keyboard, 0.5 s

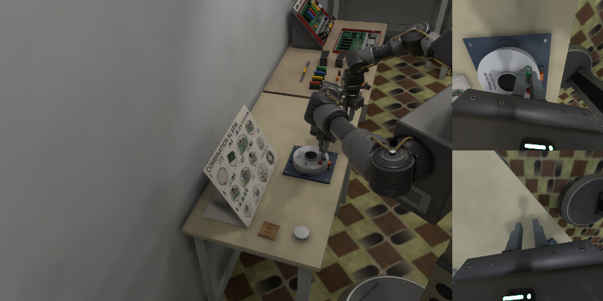R 453 1120 1485, 0 100 0, 61 0 -80, 22. L 314 1152 1312, 0 100 0, 79 0 -62, 10. Base. Camera 1227, -6 65 76, 100 9 0

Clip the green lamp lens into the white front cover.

L> a1 f8 x10
